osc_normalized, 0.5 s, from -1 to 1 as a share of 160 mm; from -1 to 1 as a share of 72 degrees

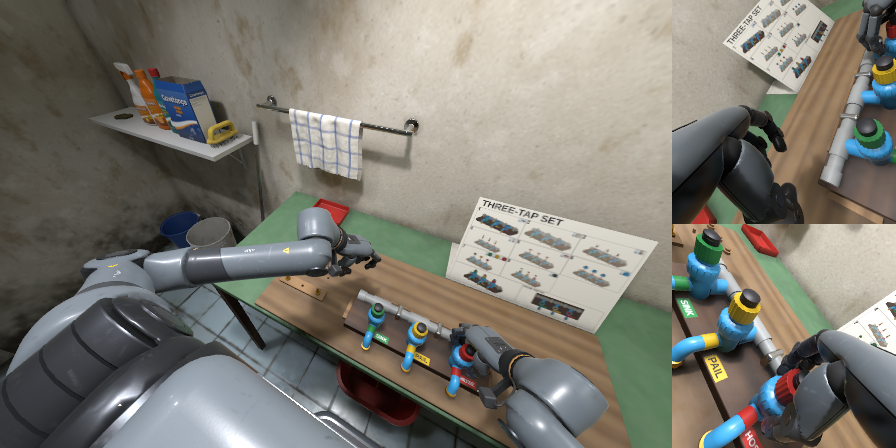R 416 -149 104, 0 0 -100, 86 51 0, 49, tips 16 14 124, 26 79 125, 6 79 125, -13 40 67. L 465 162 179, 1 0 -100, -81 58 0, 22, tips 17 -20 108, 26 -73 109, 6 -44 75, -13 -40 66. Base. Camera 122 39 702, 63 35 -69, 48 -88 0

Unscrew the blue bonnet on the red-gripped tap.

[-0.007, -0.013, -0.005, 0.003, -0.002, -0.823, -0.02, 0.000, 0.000, 0.000, 0.000, 0.000, 0.000, 0.000, 0.000, 0.000, 0.000, 0.000, 0.000, 0.000, 0.000, 0.000, 0.000, 0.000, 0.000, 0.54, 0.000, 0.000, 0.000, 0.000, 0.000, 0.000, 0.000, 0.000, 0.000, 0.000, 0.000, 0.000, 0.000, 0.000, 0.000]
